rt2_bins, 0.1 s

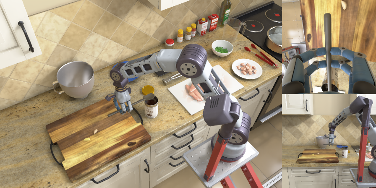R 684 375 154, -15 8 -99, 99 3 -15, 5, tips 18 -11 129, 18 10 129, -18 10 128, -18 -11 128. Base. Camera -145 748 1339, 56 -33 -76, -52 -85 -2

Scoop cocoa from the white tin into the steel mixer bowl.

0 128 128 131 132 128 128 255 128 128 128 128 128 128 128 128 128 128 128 128 128 128 128
